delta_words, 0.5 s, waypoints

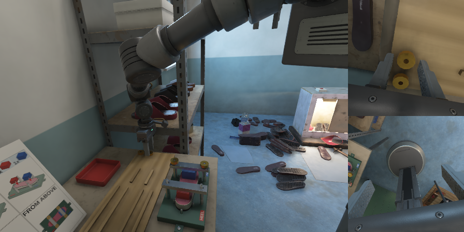R 382 -49 799, 0 100 0, 88 0 48, 110. L -141 450 684, 0 100 0, -25 0 -97, 41. Base. Camera 488, -2 38 92, 100 6 0

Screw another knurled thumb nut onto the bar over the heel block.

R right 0 L down 12 tipaway 0 close 21 B500500500
